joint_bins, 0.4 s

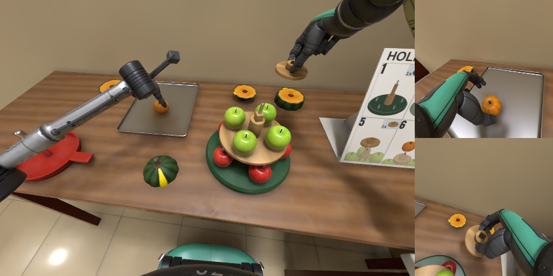R joints 65 42 -32 112 45 -99 60, 554 -186 228, 12 23 -97, 96 -27 5, 27, tips 15 24 124, 24 65 125, 6 66 125, -10 43 56, -22 41 51. L joints 55 46 -52 111 16 -90 97, 589 217 79, 36 -11 -93, -69 -71 -18, 75, tips 15 -2 124, 24 -91 125, 6 -92 125, -10 -40 66, -22 -39 60. Torso joints 246. Base. Head 4 44. Camera 134 5 432, 62 5 -78, 7 -100 -1

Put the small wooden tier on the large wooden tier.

122 128 145 158 176 129 93 33 128 128 128 128 128 128 128 128 128 128 128 128 128 128 128 128 128 128 128 128 128 128 200 128 128 128 128 128 128 128 128 128 128 128 128 128 128 128 128 128 128 128 128 128
